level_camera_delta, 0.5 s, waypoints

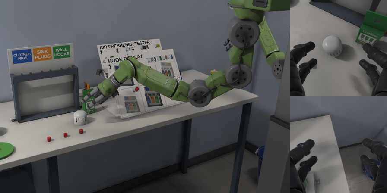R 547 443 1950, -25 67 70, 94 -1 34, 88, tips 19 -52 147, 18 52 147, -18 52 147, -18 -52 147. L -218 583 1372, -66 71 22, 41 10 91, 87, tips 18 52 147, 18 -52 147, -18 -52 147, -18 52 147. Base. Camera 691, 1 37 93, 100 -3 0

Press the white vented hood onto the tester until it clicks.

R583469520501519500501t500500500i500500500m500499500r500500500 L441498495515470511501t500501501i500500500m500500500r500500500 B500500500
